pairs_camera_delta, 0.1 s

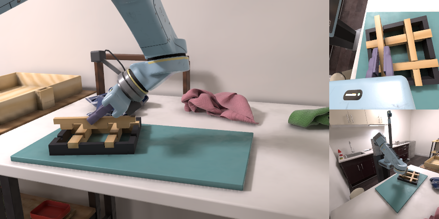R -145 14 728, -77 60 20, 2 -29 96, 11. Camera 294, -3 -96 -29

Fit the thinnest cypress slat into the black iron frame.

position x=-1 y=+1 z=+0 rotation rx=+0.0 ry=+0.1 rz=+0.0 grip=-11
